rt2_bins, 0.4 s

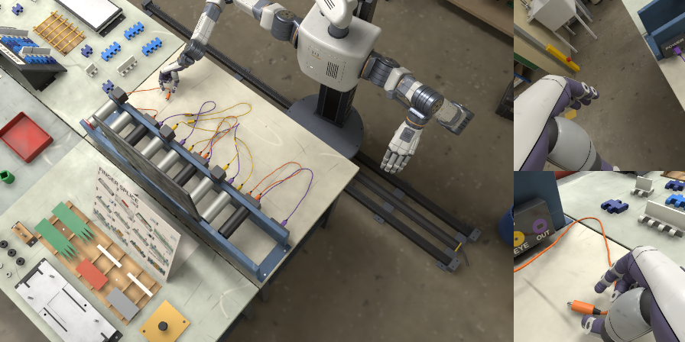R 468 -578 36, 58 17 -80, 27 -96 0, 17, tips 15 24 125, 15 70 126, 6 43 74, -10 41 65, -21 39 59. L 450 399 417, 0 0 -100, -100 0 0, 96, tips 15 12 123, 21 -106 124, 4 -106 125, -13 -107 122, -28 -104 102. Base. Camera 1215 407 1880, -31 -22 -93, -52 85 -3

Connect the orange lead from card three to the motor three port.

0 136 130 111 128 128 128 209 128 128 128 128 128 128 128 128 128 128 128 128 128 128 128 128 128 128 128 128 128 0 128 128 128 128 128 128 128 128 128 128 128 128 128 128 128 128 128 128
